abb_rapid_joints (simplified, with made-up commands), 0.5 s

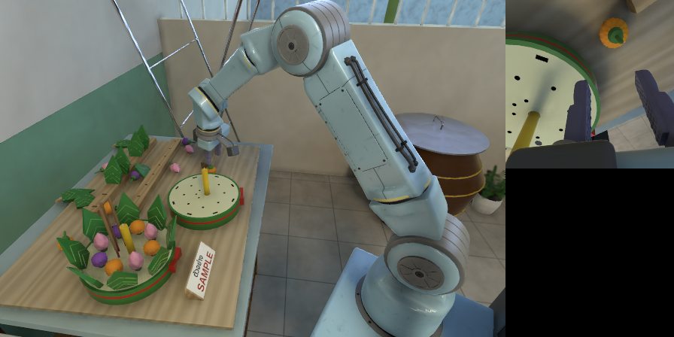R joints 1 35 -7 94 -11 49 -27, 625 -65 97, 14 -6 -99, 12 -99 8, 39. Torso joints 441. Base. Camera 121 448 547, 47 -68 -56, -82 -57 1
MoveAbsJ [1.0,35.2,-6.8,94.1,-11.2,49.3,-27.3], v10, fine, tool0;
g_MoveTo 39.2;
Set_torso [440.5];
Set_base [0.0,0.0,0.0];

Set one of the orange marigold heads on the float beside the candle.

MoveAbsJ [5.0,38.9,-4.5,95.3,-0.6,35.5,-20.7], v100, fine, tool0;
